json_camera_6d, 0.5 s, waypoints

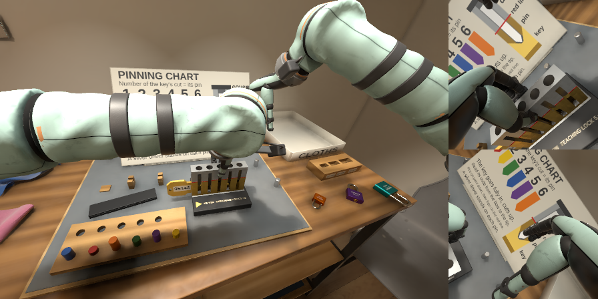R 72 -74 416, -11 84 53, -61 -48 64, 81, tips 13 -10 103, 18 89 104, 3 90 105. L -11 47 411, -10 80 59, 23 60 -77, 14, tips 12 -26 104, 19 -53 105, 4 -53 105. Base. Head -16 17. Camera 371, 9 -82 -57
{"right": {"position": [0.072, -0.074, 0.416], "rotation": [-0.789, 0.251, -0.561, -0.605, -0.478, 0.637], "gripper": 0.081, "thumb": [0.013, -0.010, 0.103], "index": [0.018, 0.089, 0.104], "middle": [0.003, 0.090, 0.105]}, "left": {"position": [-0.011, 0.047, 0.411], "rotation": [0.968, -0.063, 0.241, 0.230, 0.598, -0.768], "gripper": 0.014, "thumb": [0.012, -0.026, 0.104], "index": [0.019, -0.053, 0.105], "middle": [0.004, -0.053, 0.105]}, "base": [0.000, 0.000, 0.000], "head": [-0.275, 0.290]}

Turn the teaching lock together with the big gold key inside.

{"right": {"position": [0.073, -0.074, 0.414], "rotation": [-0.789, 0.252, -0.561, -0.605, -0.479, 0.636], "gripper": 0.081, "thumb": [0.013, -0.010, 0.103], "index": [0.018, 0.089, 0.104], "middle": [0.003, 0.090, 0.105]}, "left": {"position": [-0.006, 0.028, 0.397], "rotation": [0.969, -0.064, 0.238, 0.229, 0.595, -0.770], "gripper": 0.000, "thumb": [0.017, -0.059, 0.086], "index": [0.016, -0.028, 0.094], "middle": [0.003, -0.042, 0.100]}, "base": [0.000, 0.000, 0.000], "head": [-0.274, 0.290]}
